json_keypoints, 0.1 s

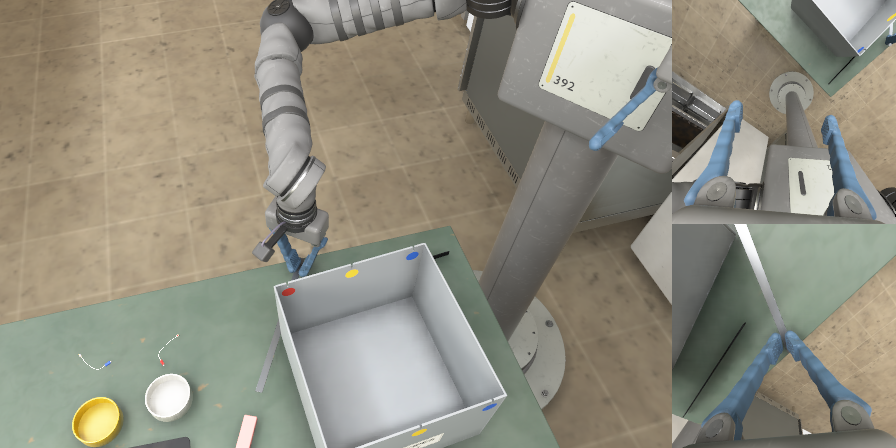R 510 -293 14, 1 -1 -100, 25 -97 1, 5. L 316 125 402, 0 0 -100, -7 -100 0, 124. Camera 919 102 894, -48 -36 -80, -62 79 1
{"right": {"points": [508.9, -292.6, 133.8, 506.6, -281.3, 13.7, 513.1, -305.7, 14.0]}, "left": {"points": [316.0, 125.4, 522.2, 311.2, 53.3, 402.4, 320.7, 197.0, 402.1]}}

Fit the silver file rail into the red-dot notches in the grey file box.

{"right": {"points": [508.0, -293.7, 139.9, 505.4, -280.2, 19.9, 512.4, -306.9, 19.9]}, "left": {"points": [316.4, 125.2, 522.1, 311.6, 53.1, 402.3, 321.1, 196.8, 402.0]}}
